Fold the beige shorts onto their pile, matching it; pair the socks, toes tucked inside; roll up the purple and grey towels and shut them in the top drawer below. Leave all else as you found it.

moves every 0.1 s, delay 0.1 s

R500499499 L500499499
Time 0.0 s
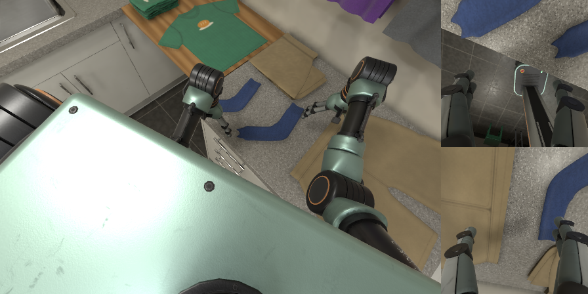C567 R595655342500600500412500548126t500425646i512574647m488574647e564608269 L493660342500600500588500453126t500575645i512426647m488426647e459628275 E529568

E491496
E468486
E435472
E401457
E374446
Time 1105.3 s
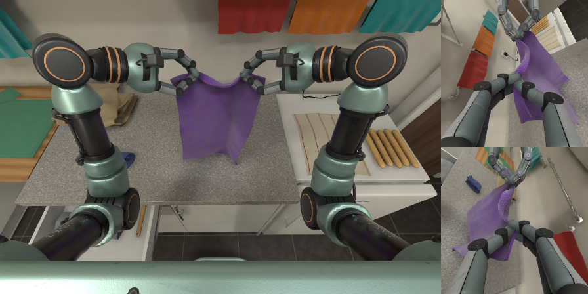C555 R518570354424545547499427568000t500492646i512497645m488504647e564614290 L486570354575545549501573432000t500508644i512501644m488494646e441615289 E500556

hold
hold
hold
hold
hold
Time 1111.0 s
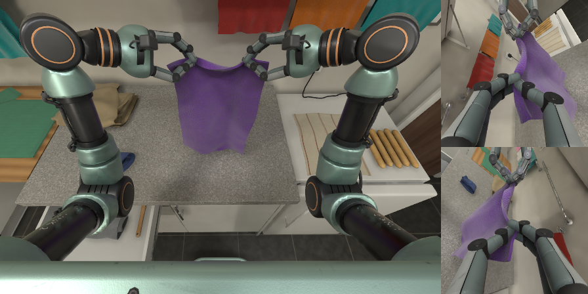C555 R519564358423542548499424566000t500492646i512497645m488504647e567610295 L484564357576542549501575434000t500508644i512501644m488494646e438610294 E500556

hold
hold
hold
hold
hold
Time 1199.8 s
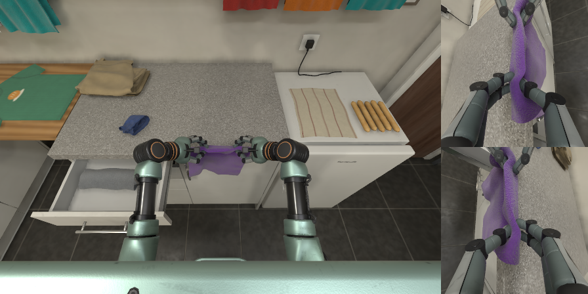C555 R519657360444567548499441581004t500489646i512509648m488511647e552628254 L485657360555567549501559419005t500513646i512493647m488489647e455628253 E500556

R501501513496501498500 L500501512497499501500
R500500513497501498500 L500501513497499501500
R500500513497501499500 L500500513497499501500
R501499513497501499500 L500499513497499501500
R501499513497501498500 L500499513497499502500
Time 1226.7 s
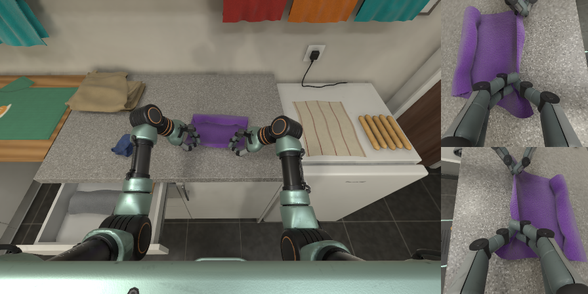C555 R514655363438574527505470595000t500494646i512499645m488509647e552625269 L478655367551583524494531405000t500506646i512499645m488492647e448623275 E500556

R501488505503499500500 L500489504504500499500
R501488505504500500500 L500489505504500499500
R501489505505500499500 L501490505504499499500
R501489505505500499500 L501489506504499499500
R501489506504500499500t500517491 L501490506504499499500
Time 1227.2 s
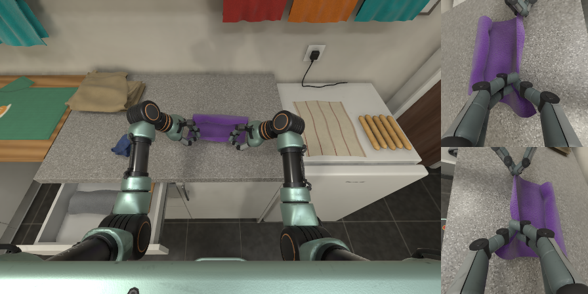C555 R514649367439572532504462593000t500494646i512499645m488509647e552624270 L478650371552580530496538408000t500506646i512499645m488492647e448622275 E500556

R502490506504500499500 L501490506504500499500m500514494
R502491506 L501492504504500499500
R501494504502500500500 L500494503
hold
hold
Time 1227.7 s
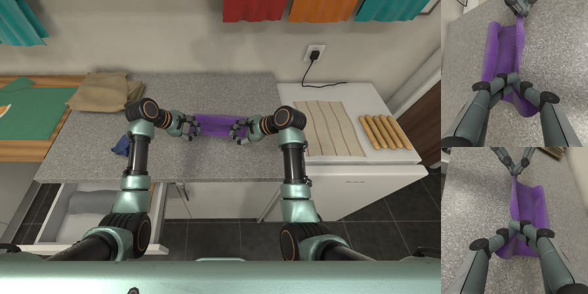C555 R515646369439571534503459591000t500494646i512499645m488509647e552624271 L478647373553578534496542409000t500506646i512499645m488492647e448622276 E500556

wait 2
L500499499 B504500500
B515499500
R501499500 B529499501
B536499501
B534499501
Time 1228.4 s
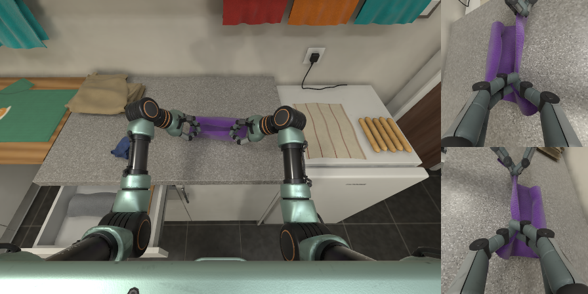C554 R515646371439571535503458591000t500494646i512499645m488509647e552624277 L478646374553578534496542410000t500506646i512499645m488492647e448622281 E500556

B521499500
hold
hold
hold
hold
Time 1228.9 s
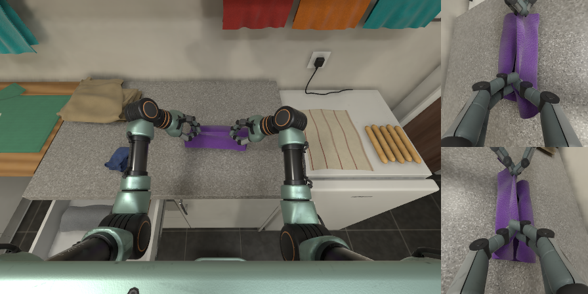C555 R515646368439571535503459591000t500494646i512499645m488509647e551624270 L478647372553578534496542409000t500506646i512499645m488492647e448622275 E500556

hold
hold
hold
hold
hold
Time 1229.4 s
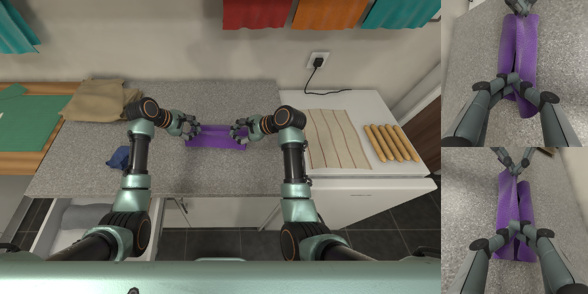C555 R515647369439571534503459591000t500494646i512499645m488509647e552624270 L478647373553578534496542409000t500506646i512499645m488492647e448622275 E500556

hold
hold
hold
hold
hold
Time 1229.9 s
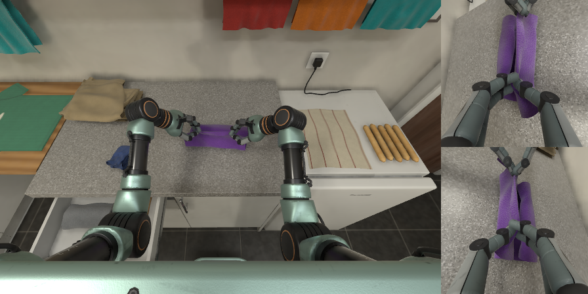C555 R515646369439571534503459591000t500494646i512499645m488509647e552624271 L478647373553578534496542409000t500506646i512499645m488492647e448622276 E500556

hold
hold
hold
hold
hold
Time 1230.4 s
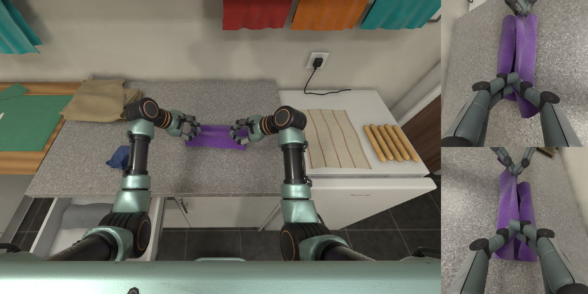C555 R515646369439571534503459591000t500494646i512499645m488509647e552624272 L478647373553578534496542409000t500506646i512499645m488492647e448622276 E500556

hold
hold
hold
R500497500501500499500 L500497500501500500500
R501494501502500499500 L501494501502500500500
R502490502503500499500 L501491501503500500500
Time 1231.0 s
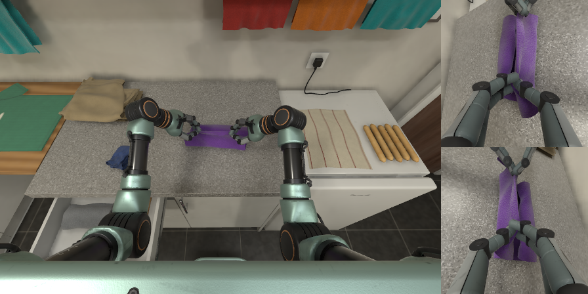C555 R515645370439571535503458591000t500494646i512499645m488509647e551624272 L478646373553577535496543410000t500506646i512499645m488492647e448622276 E500556

R502489503503500499500 L501490501503499500500
R502488503504500499500 L502489502504499500500
R502488503504500499500 L502489503504499500500
R502488504504500499500 L501489503504500500500
R501489505504500499500 L501489503504500500500
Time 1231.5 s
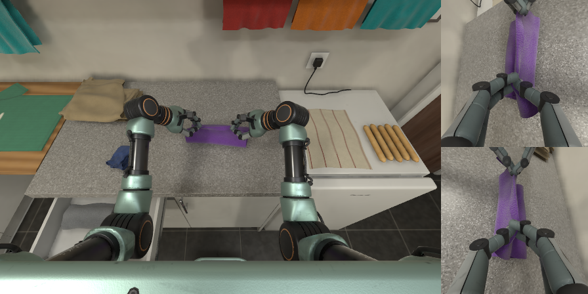C555 R516640372441570540502452588000t500494646i512499645m488509647e551623273 L479641375553575540497549413000t500506646i512499645m488492647e449622276 E500556

R501489505504500499500 L501489504504499500500
R502488505504500499500 L501490504504499499500
R502488506504500499500 L501490504504500499500
R502489506503500498500 L501490504503500500500
R501490506503500498500 L501490505503499500500
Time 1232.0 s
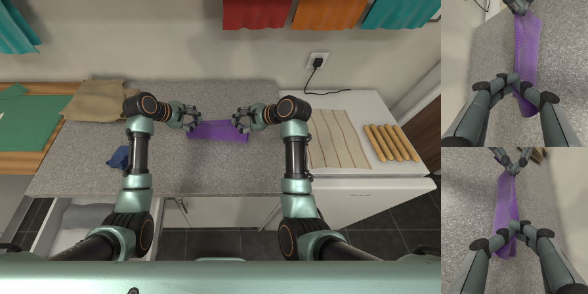C555 R516635376442569544501446584000t500494646i512499645m488509647e551622275 L480636378553572545498554416000t500506645i512499645m488492647e450622277 E500556

R501490506503500499500 L500491505503499499500
R501492505503500500500 L500492503503500499500
R501494503 L500494502
R501496500501500499500
R501498499
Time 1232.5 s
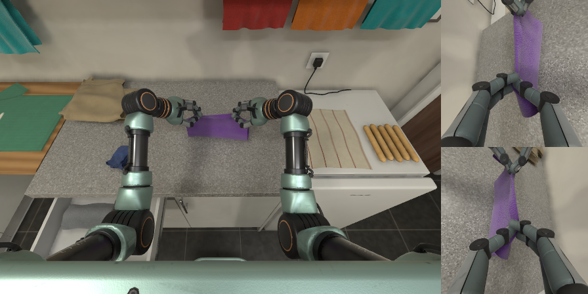C555 R517631378443568547500443582000t500494646i512499645m488509647e550621277 L480633380553570548499557418000t500506645i512499645m488492647e450621278 E500556

hold
hold
hold
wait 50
R500497501 L499498501
R499495504 L499497504500499500500
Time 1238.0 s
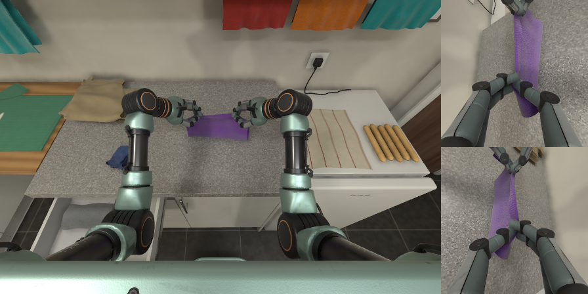C555 R517631378443568547500443582000t500494646i512499645m488509647e550621277 L480633380553570548499557418000t500506645i512499645m488492647e450621278 E500556

R498494507 L498497507
R498495510500500499500 L498498509500499500500
R499496511501500498500 L498498511501499500500
R499498511502501498500 L499499511
R499500511502501499500 L499500510502500500500
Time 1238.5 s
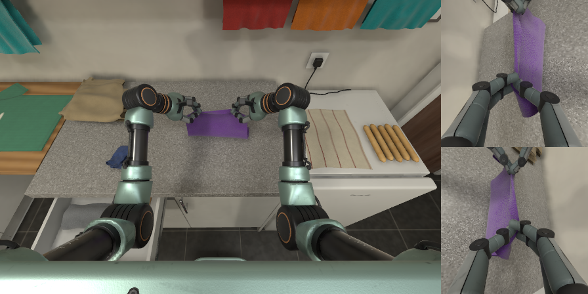C555 R516630383444568547499443582000t500494646i512499645m488509647e549619281 L479633385553569549501558418000t500506645i512499645m488492647e449619282 E500556

R500500512 L499500510
R501500512502500500500 L499500510502499500500
R501502511 L500502510
R501504510502501499500 L500503510502499501500
R501504510502501499500 L500503509
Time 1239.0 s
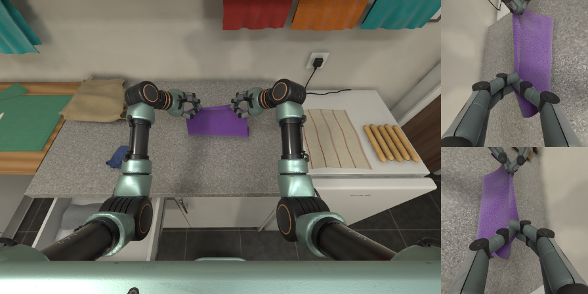C555 R516631390445568549499441580000t500494646i512499645m488509647e550616285 L479634391552568551501559420000t500506645i512499645m488492647e448617285 E500556

R500505510 L500504508
R501505510502501500500 L500505509501500501500
R501506510502501499500 L500505509502500501500
R501506509 L500505508502499501500
R501506509502500499500 L499505508502499501500
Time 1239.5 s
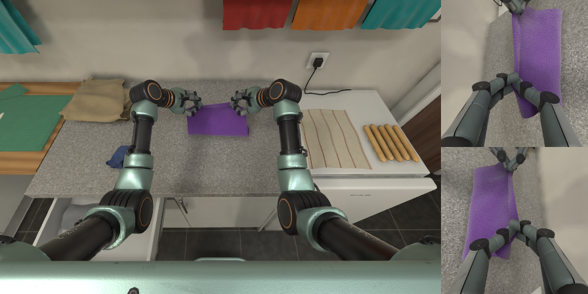C555 R516634396447567552499438579000t500494646i512499645m488509647e551614288 L479637396551568553500561421000t500506645i512499645m488492647e449615288 E500556

R501506509 L500505508502499501500
R501507508502501500500 L500506508
R501507508502501499500 L500506507502499500500
R501506506 L499505506
R501502504501501500500 L500503503501500501500
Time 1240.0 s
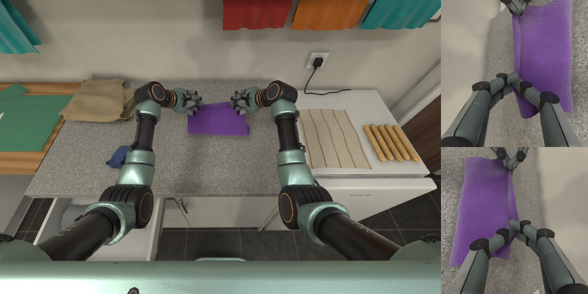C555 R516639401448566554499436577000t500494646i512499645m488509647e551613291 L479640401550566556501564423000t500505645i512499645m488492647e449614290 E500556

R501501501 L500501501
hold
hold
hold
R500501500 L499501500501500500500
R500504502501500499500 L499503501
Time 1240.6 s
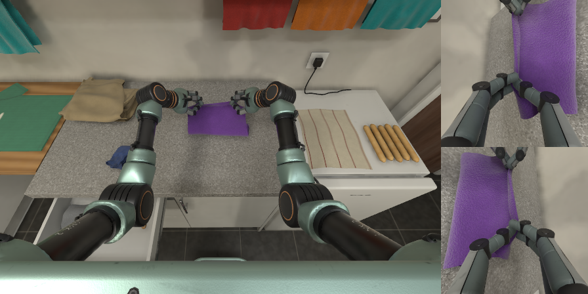C555 R516639402448566555500436577000t500494646i512499645m488509647e551613291 L479641402549567556501564423000t500505645i512499645m488492647e449613290 E500556

R501507503 L500506503501499500500
R502509504502500499500 L501508504502499501500
R502510504502501500500 L501509504
R502511504502501500500 L501509504502500501500
R501510504502501499500 L500509503502499501500
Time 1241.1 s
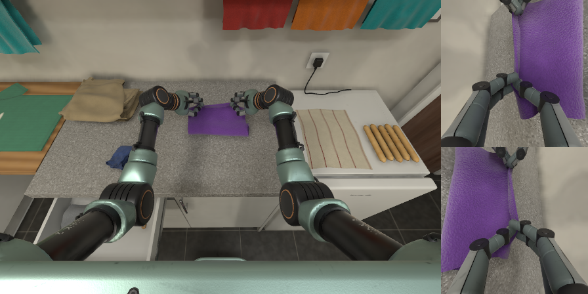C555 R516644405449565556499434575000t500494646i512499645m488509647e552612292 L480646405548566558501566425000t500505645i512499645m488492647e449612291 E500556

R501510504502501499500 L500510503502499501500
R501510504502501499500 L500510502
R502511504502501499500 L501509502502499500500
R502510503502501499500 L501509502503499501500
R502510502502500499500 L501510502
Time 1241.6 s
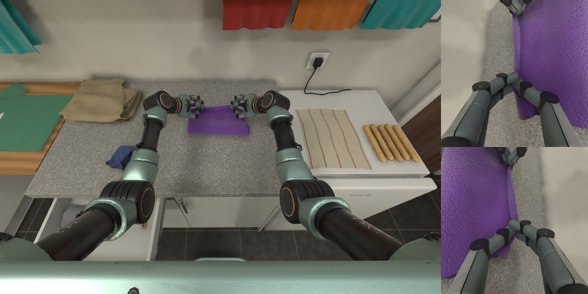C555 R517651407451564559499432573000t500494646i512499645m488509647e552611293 L480651407547564561501568427000t500505645i512499645m488492647e450612291 E500556

R502511502502500500500 L500510501502500501500
R501511501502500500500 L500509501
R501509500 L500508500502500500500
R501506499 L500504499
R501502499501501500500 L499502498
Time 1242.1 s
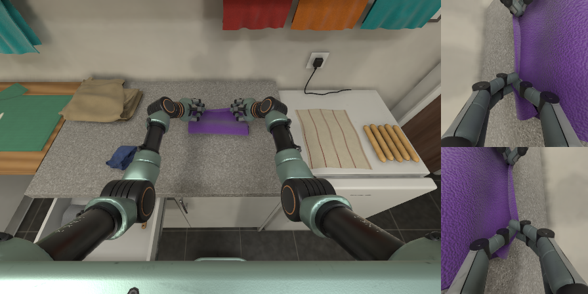C555 R517656409451562561499430571000t500494646i512499645m488509647e553610294 L480656408547562563501571429000t500505645i512499645m488492647e450612292 E500556

hold
hold
R501499498
Ri500493496m500486494 L500498499t500484492m500513494
R501497500498500500500t500503496i500505500m500498497 L500497501498500500500t500497497i500496500m500502498
R501496502496500500500t500478501i500522503m500520500 L500496502496500500500t500522501i500474503m500479501
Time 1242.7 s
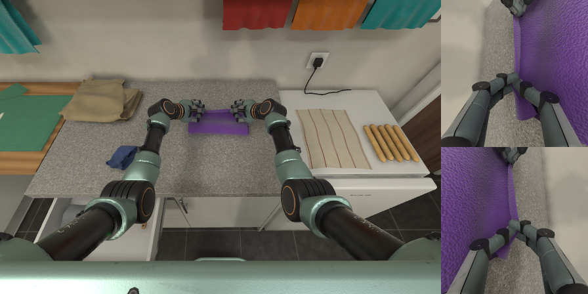C555 R517657409451562561500429571000t500494646i512499645m488509647e553610294 L480657408547562563501571429000t500505645i512499645m488492647e450611292 E500556

R500495503495500500500t500461501i500544502m500533500 L499495503495500500500t500535501i500459502m500466500
R500496503495500500500t500463501 L500496503495500500500t500539500i500464501
R500495503495500500500t500476499i500527499m500522499 L500495503495500500500t500525499i500476499m500478499
R500495503496500500500t500490499 L500495503495500500500t500511499
R500496503496499500500 L500495503496500500500
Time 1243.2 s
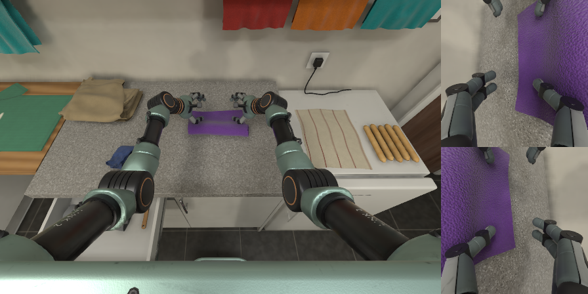C555 R517655411451567556500436577071t500455646i512543647m488542647e553605299 L480655410547568557501564423071t500545646i512457647m488458647e449606298 E500556

R500496502495500500500 L500496503496500500500
R500493501495500500500 L500494501495500500500
R499491499494500499500 L500491499494500500500
R500488496492501499500 L500488496492500501500
R500486494491501499500 L501486494491500500500
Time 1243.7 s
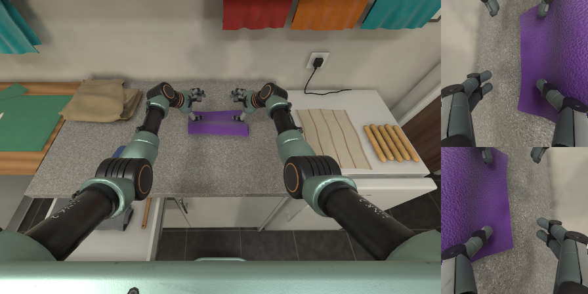C555 R517652412452573548499445583076t500453646i512546647m488546647e553600304 L480653411546574549501555416075t500547646i512454647m488454647e449601303 E500556

R500487491491500499500 L502486492491500500500
R500487490491500499500 L502488490490500500500
R500489488491500500500 L502489489491500500500
R500491487492500500500 L502490488492500500500
R500493486493500500500 L503494486493500500500
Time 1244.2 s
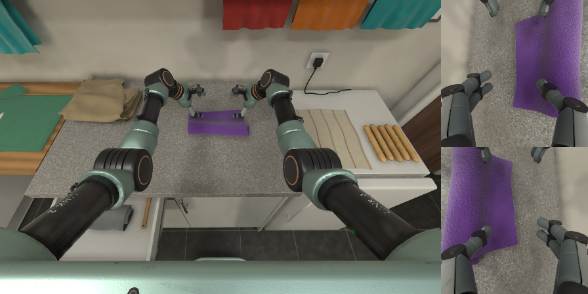C555 R517648407453580537499458591076t500453646i512546647m488546647e553598306 L481647407546580538501542409075t500547646i512454647m488454647e450598305 E500556

R500495485493500500500 L503495485493500500500
R500497485492500500500 L502497485493500500500
R500498485493500499500 L502498486493500501500
R500499485494500499500 L502499486493500501500
R500499484494500500500 L502499486494500501500
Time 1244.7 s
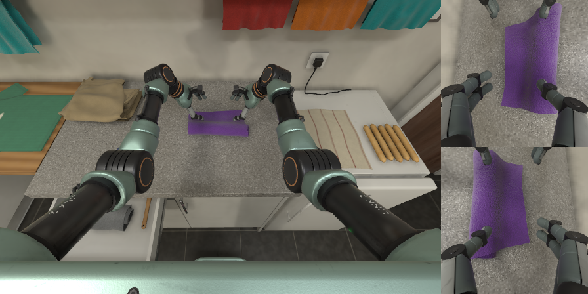C555 R517646400454585527499469595076t500453646i512546647m488546647e552599305 L482646400546585527501530405075t500547646i512454647m488454647e451599304 E500556

R500498485493500500500 L501498486494500500500
R500498485493500499500 L501499486493500500500
R499500485493500499500 L501499487493500501500
R499502485493500499500 L502501488493500501500
R500504487494500499500 L502504489494500501500
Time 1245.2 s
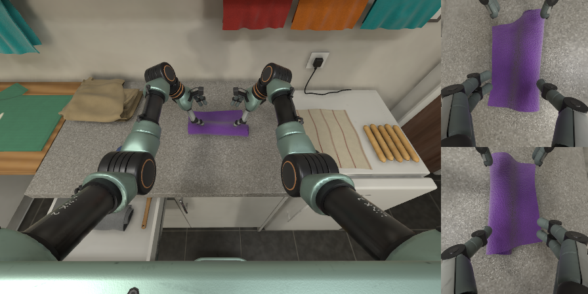C555 R517647393455588516499481598076t500453646i512546647m488546647e551600304 L483646394545588517501519402075t500547646i512454647m488454647e452599304 E500556

R501506489495500499500 L501506490495500501500
R500507491495500499500 L501507492495500501500
R500505495 L501505495
R500502497498500500500 L500502497
L500500498499500500500
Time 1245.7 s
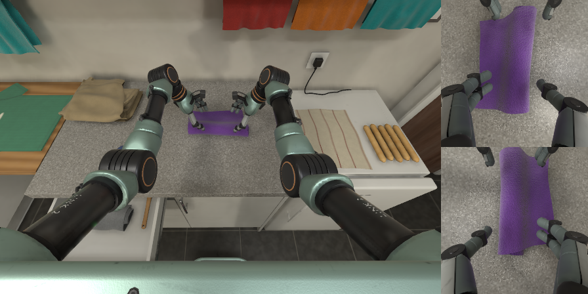C555 R517650389456589510499489599076t500453646i512546647m488546647e551600304 L483650391544589510501511401075t500547646i512454647m488454647e452599304 E500556

hold
hold
R500501499 L499502498
R500504499 L498505498500501500500
R499507498500501500500 L498508498
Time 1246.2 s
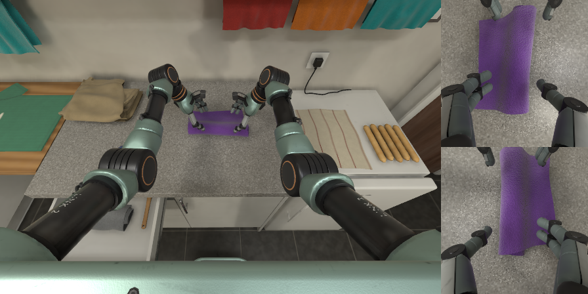C555 R517651389456589509499490599076t500453646i512546647m488546647e551600304 L483651391544589510501510401075t500547646i512454647m488454647e452598305 E500556

R499509498 L498508498500501500500
R499510497500501500500 L498509498500501500500
R500510498500502500500 L497510498500502500500
R500510498 L498510498
R500510498500501500500 L499509499500501500500
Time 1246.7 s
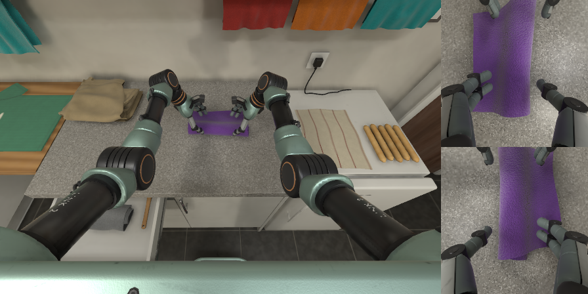C555 R517656389456589510502490600076t500453646i512546647m488546647e551600303 L482656390544589508498509400075t500547646i512454647m488454647e451597306 E500556

R500510498 L500510498
R500510498 L500510498
R500509498 L500510497
R500509497 L500509498
R500507498 L500507497
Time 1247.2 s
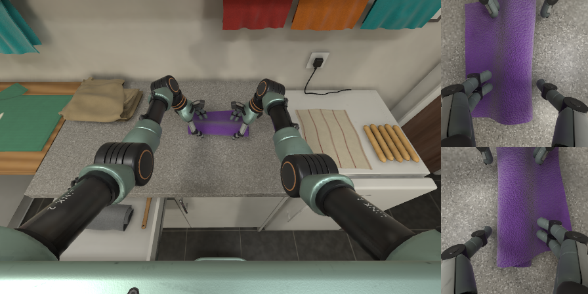C555 R517662389456589510502490599076t500453646i512546647m488546647e551600304 L482662390544589507498509400075t500547646i512454647m488454647e451595307 E500556

R500505498 L500504498
R500502498
hold
hold
hold
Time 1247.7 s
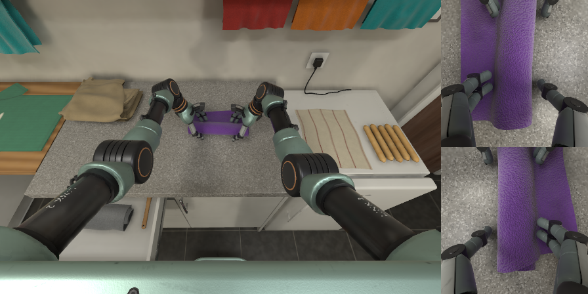C555 R517664389456589510502490600076t500453646i512546647m488546647e552600304 L482664390544589507498509400075t500547646i512454647m488454647e450594308 E500556

R501500499t500505500i500496500m500495500 L500499498t500495500i500504500m500505500
L500499499501500500500
R501500500i500495500m500495500 Li500505500
R500500501502500500500t500504500i500495500m500495500 L500499499501500500500t500495500i500505500m500505500
Rt500505500i500495500m500495500 L500499500501500500500i500505500m500505500
R500500500i500495500m500495500 Lt500495500i500505500m500505500
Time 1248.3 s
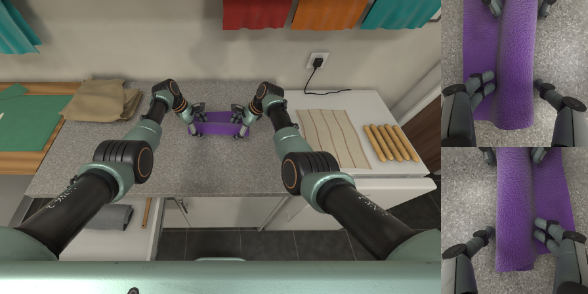C555 R517664389456589511502489599066t500456646i512540647m488540647e552600305 L482664391544589508498511401064t500541646i512460647m488460647e450594308 E500556

R500500500t500505500i500495500m500495500 L500499500501500500500t500495500i500505500m500505500
R500500501t500505500i500495500m500495500 L500499500t500495500i500505500m500505500
R500499501t500505500i500495500m500495500 L500499500t500495500i500505500m500505500
R501499501t500505500i500495500m500495500 L500498500t500495500i500505500m500505500
Rt500505500i500494500m500495500 L501498500t500495500i500506500m500506500
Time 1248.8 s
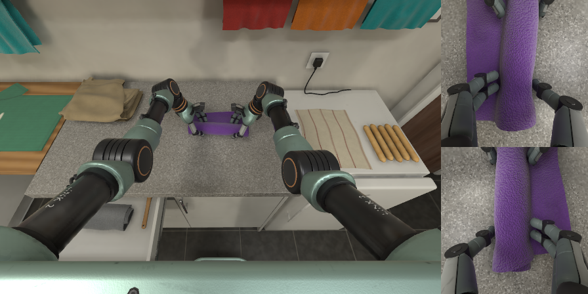C555 R517664390456589511502489599053t500463646i512532647m488533647e552598305 L482664392544589509498511401050t500534646i512468647m488467647e450593309 E500556

R500499500t500505500i500494500m500495500 L501498500t500495500i500506500m500506500
R500499500t500505500i500494500m500495500 Lt500495500i500506500m500506500
Rt500505500i500494500m500495500 L500498499t500494500i500506500m500506500
R501498499t500506500i500494500m500495500 L500498499t500494500i500506500m500506500
R501498500t500506500i500494500m500495500 L499497499t500494500i500506500m500506500
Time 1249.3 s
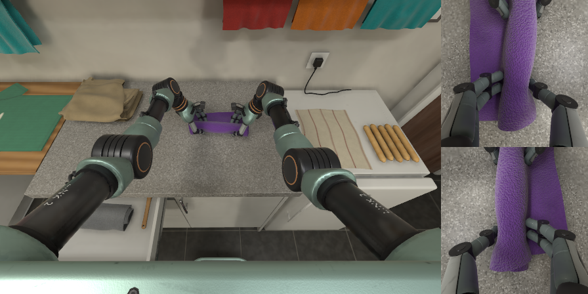C555 R517664391456589511502489599039t500469646i512524647m488527647e552597306 L482664393544589509498511401035t500527646i512476647m488474647e450590310 E500556

R500498500t500506500i500494500m500495500 L499498499499500500500t500494500i500506500m500506500
R500498500t500506500i500494500m500494500 Lt500494499i500506499m500507499
R500498500499500500500t500506500i500493500m500494500 L500498499t500494499i500506499m500507499e500475512
Rt500507499i500493499m500494499 L499498497t500494499i500506499m500507499e500471514
Rt500507499i500492499m500494499 L499497496500500501500e500477511
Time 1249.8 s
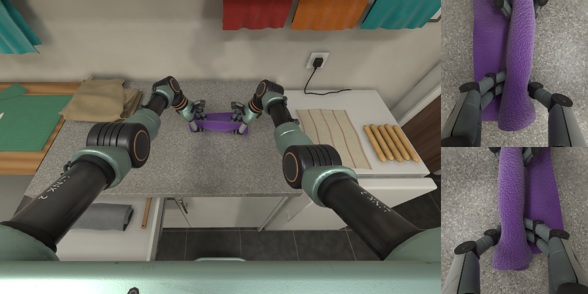C555 R517664392456589510502490599027t500476646i512518648m488521647e552595308 L482664394544589508498511401023t500521646i512482647m488480647e450579316 E500556

R501499498t500507499i500492499m500494500 L499498495t500495500i500505500m500506500e500492504
Rt500502499 Lt500495500i500505500m500506500e500501501
Ri500492499m500494500 Lt500499500i500506500
Ri500497498m500493499 Li500507499m500508499
Rt500502499m500493499 Li500508499m500509499
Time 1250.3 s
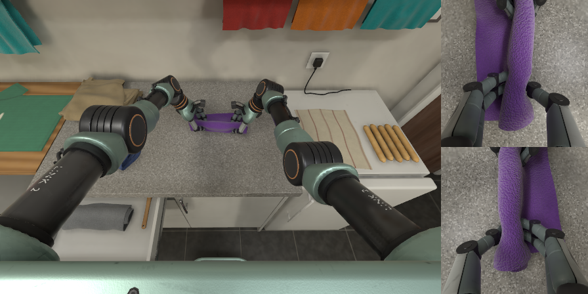C555 R517664392456589510502490599022t500476646i512514648m488517647e552595308 L482664394544590508498510401019t500520647i512485648m488483648e450577317 E500556

Rm500493499 Li500508499
Rt500502499m500493499 Li500508499m500504499
Ri500498499m500493499 Li500509498m500503498
Rt500505499i500496499m500496499 Li500509498
Rt500509497i500493497m500494497 Lt500493498i500506498m500507498
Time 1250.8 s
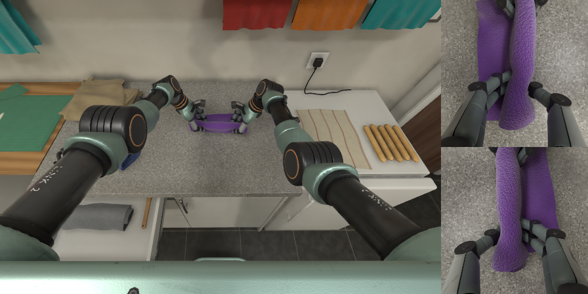C555 R517664392456589510502490599022t500475646i512514647m488512648e552594308 L482663394544590508498510401017t500523647i512490648m488486648e450577317 E500556

Rt500513496i500490497m500491496 Lt500489496i500508496m500510497
Rt500513496i500491497 Lt500485495i500511495m500512496
Ri500492497 L499499496t500485495i500511495m500512496
Ri500492497m500492497 Li500511495
Lm500510496
R501497498 L499497497e499515496
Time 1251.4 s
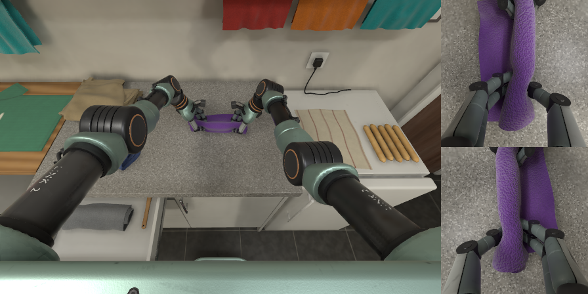C555 R517664392456589510502490599015t500480645i512512646m488511646e552594308 L482663394544589508498510401013t500520646i512492648m488490647e450577317 E500556

R501493498 L499493498e500529488
R501488497 L499488496
R500483497501500500500 L499483494501500499500
R501480495502500501500i500492497 L499480493
R501480494502500502500 L499480493502501498500
